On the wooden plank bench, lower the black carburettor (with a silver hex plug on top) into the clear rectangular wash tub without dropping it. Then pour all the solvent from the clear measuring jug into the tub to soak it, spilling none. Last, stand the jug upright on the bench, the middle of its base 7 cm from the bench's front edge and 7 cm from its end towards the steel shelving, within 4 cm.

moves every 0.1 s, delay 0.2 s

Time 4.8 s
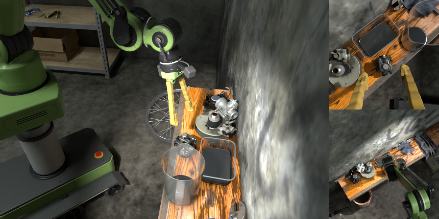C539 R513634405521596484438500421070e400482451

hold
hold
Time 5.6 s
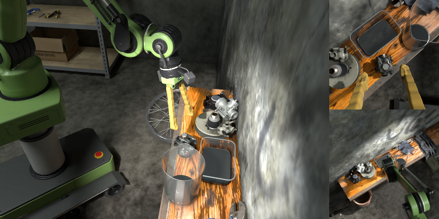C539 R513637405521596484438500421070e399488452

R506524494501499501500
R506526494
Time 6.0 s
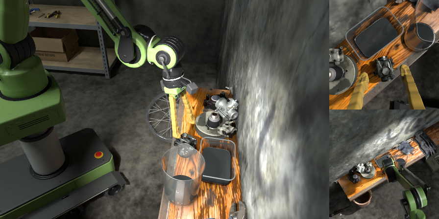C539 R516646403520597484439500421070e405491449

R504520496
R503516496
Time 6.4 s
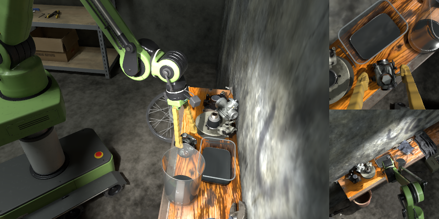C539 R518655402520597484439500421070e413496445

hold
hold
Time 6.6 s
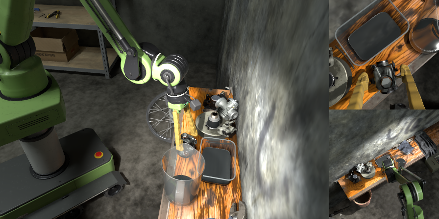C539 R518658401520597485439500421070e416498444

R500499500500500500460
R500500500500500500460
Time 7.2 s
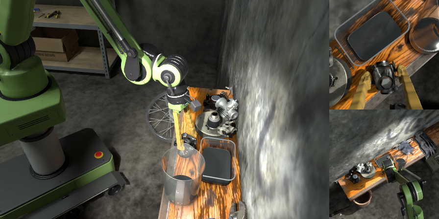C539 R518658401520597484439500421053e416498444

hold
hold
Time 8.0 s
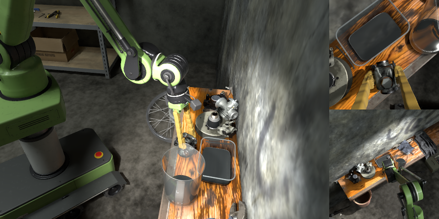C539 R518655402521597485439500420042e414497445

R507457497500496499500
R516462494500491499500
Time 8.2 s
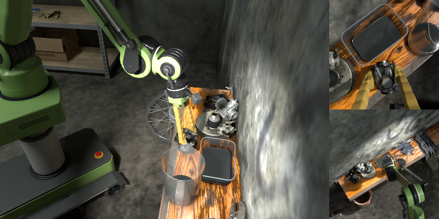C539 R518650402520597485439500420042e412495446

R526478490500487500500
R533493488500484500500
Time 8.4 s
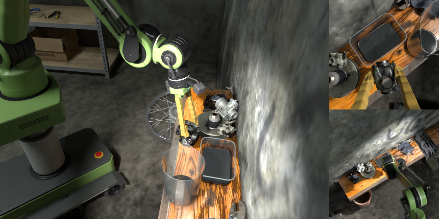C539 R521641401521597486443500418042e407492448

R535500487500482499500
R532500488500483499500
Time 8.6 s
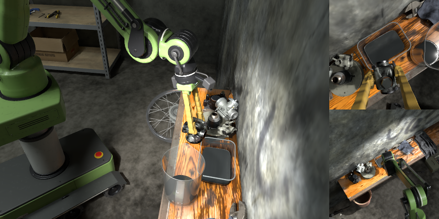C539 R527638399522597488451500413042e407492447

R527500490499486499500
R522500492500489499500
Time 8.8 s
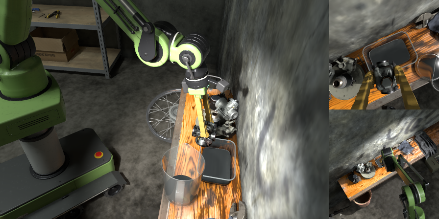C539 R534638396524597491463500407042e411495445

R515499495500492499500
R510499496500494499500
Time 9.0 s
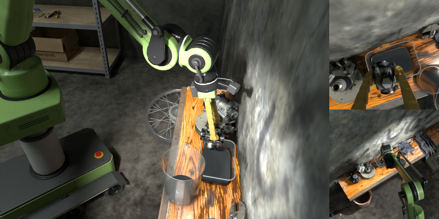C539 R540639394525597493472500404042e415498442

R504498498
hold
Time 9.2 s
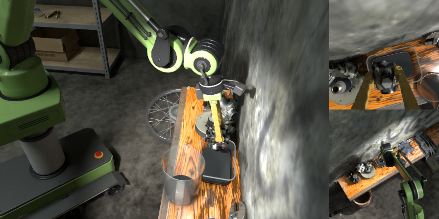C539 R543639393525597495477500403042e418500441

R499498499
hold
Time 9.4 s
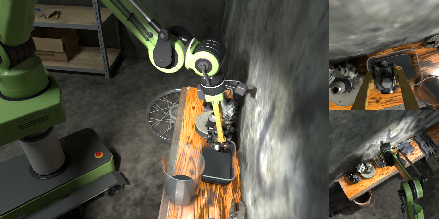C539 R544639393526596495479500402042e418500441

R499499499
R500504500
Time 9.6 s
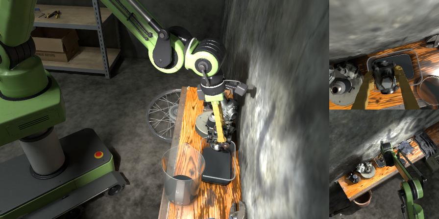C539 R544639393526596495479500402042e418500441

R500510501500500501500
R500518501
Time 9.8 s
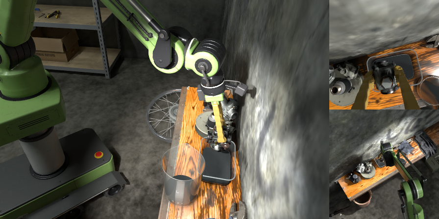C539 R544639393526596495479500402042e418500441

R499524500
R500525500
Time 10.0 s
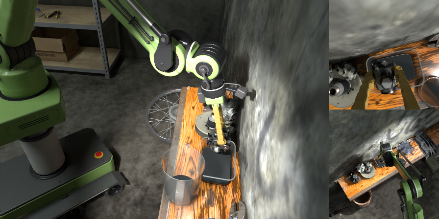C539 R544643393525597495479500402042e420501440

R499522500
R499516500
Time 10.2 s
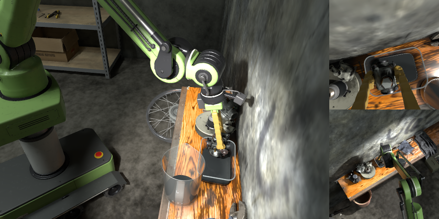C539 R544650393525597495479500402042e424505438

R499511499
R499506500
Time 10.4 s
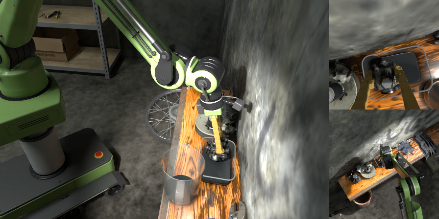C539 R544653393525597495479500402042e425506438

R499504499
R499501500
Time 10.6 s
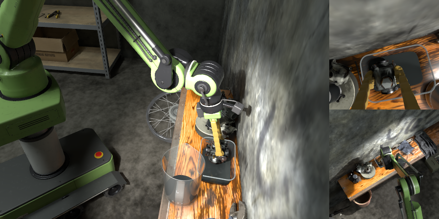C539 R544656393525597495479500402042e427507437

hold
hold
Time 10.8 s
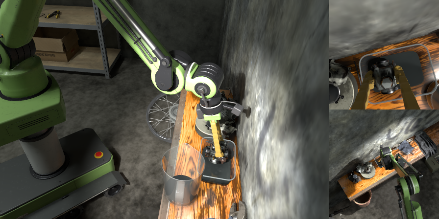C539 R544657393525597495479500402042e427508437

R499500499500500500519
hold
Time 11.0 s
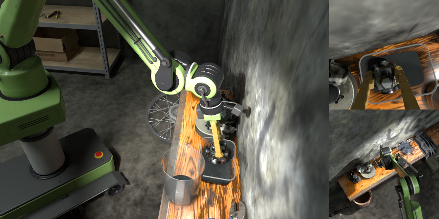C539 R544657393525597495479500402042e427508437

hold
hold
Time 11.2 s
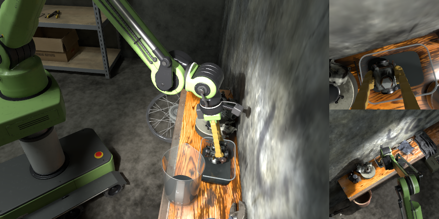C539 R544657393525597495479500402044e427508437

hold
hold
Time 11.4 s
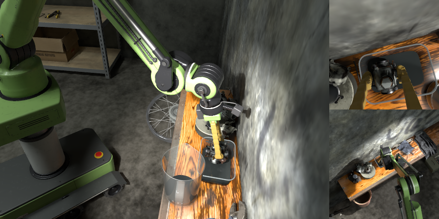C539 R544657393525597495479500402059e428508437

R499495500
R499489500
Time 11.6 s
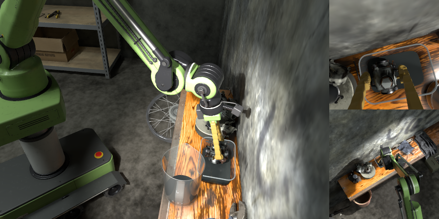C539 R544657393525597495479500402061e428508437

R499478499500500499470
R498468497
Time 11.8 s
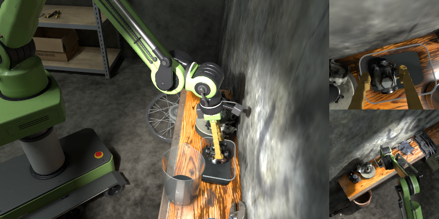C539 R544656393525597495479500402061e427508437

R493458493500500496500
R488454488499500493500
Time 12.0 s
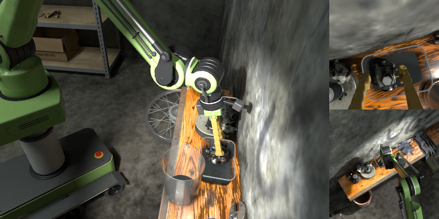C539 R544651393525597495479500402058e425506438

R481456482499500491500
R476462476499499489500
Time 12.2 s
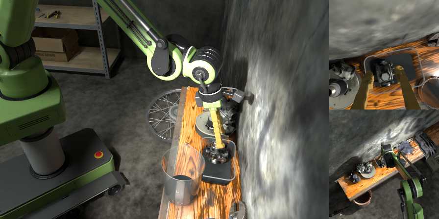C539 R542642392528596494479501402043e420502439

R470473469499499489500
R465483466499499489500
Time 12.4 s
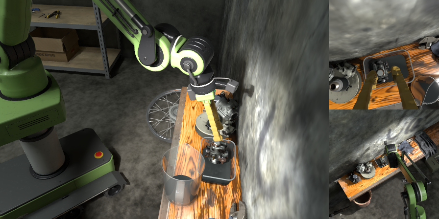C539 R538633388534594494479501402031e412497441

R464491464498499489500
R462496463498499489500
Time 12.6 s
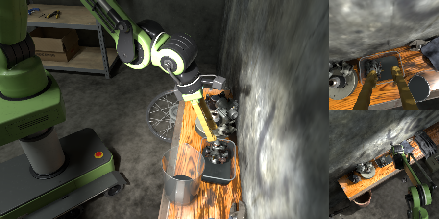C539 R530627379544590494481503402031e401491440

R462499463499500490500
R461499462499500490500
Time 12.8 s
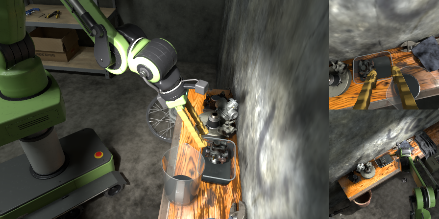C539 R524626374549587493482503402031e398490439

R462499463499499491500
R462502463499499491500
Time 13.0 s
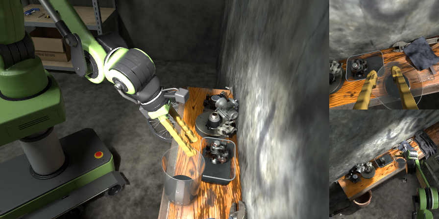C539 R514626364558581493482504402031e392489436

R463506464499500492500
R465510467499500493500
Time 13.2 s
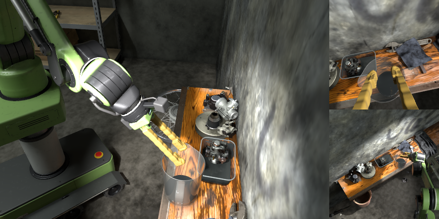C539 R508626358562579493483504401031e390489434

R470513471499500495500
R475513475499500497500
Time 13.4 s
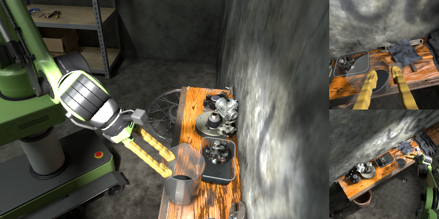C539 R500628351566574492484505401031e388489430

R481512482499500498500
R486509488
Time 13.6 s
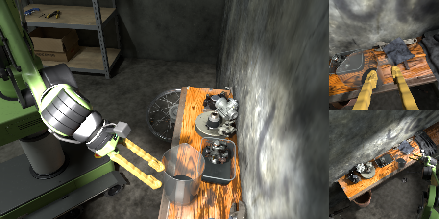C539 R494631345569572492484504401031e387491425

R492505492500500500500
hold
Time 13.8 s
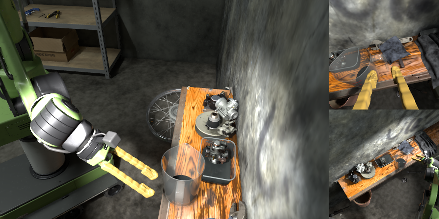C539 R491633342570571492484504401031e387492422

hold
hold
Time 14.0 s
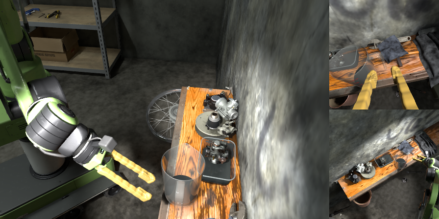C539 R490634341570570492484504401031e387493420

hold
R503504499
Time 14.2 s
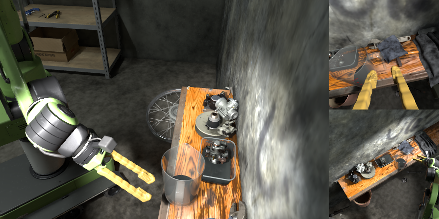C539 R490634341570571492484504401031e387493420

R509510499
R517517498
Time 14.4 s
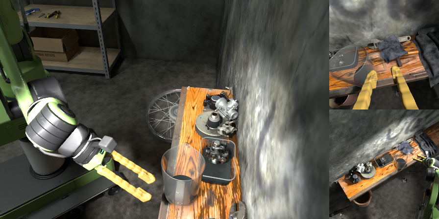C539 R490634341570571492484504401031e387493420

R522522498500499500500
R525526497
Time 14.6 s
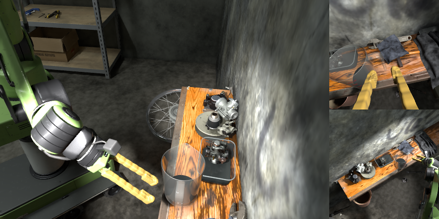C539 R492637340570571492484504401031e389494419

R525526497
R522522498
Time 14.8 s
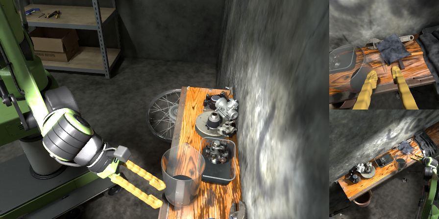C539 R499643340570571492485504401031e395500413

R518518498
R515516498
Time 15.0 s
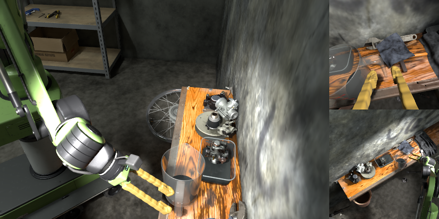C539 R503647340570571492485504401031e398502411

R514515498
R512512499
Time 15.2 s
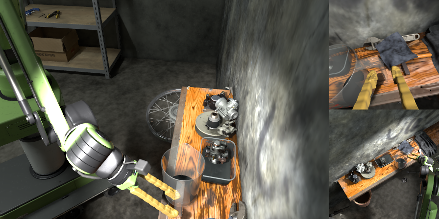C539 R507651339570571492485504401031e402505409

R508508498
R504504499
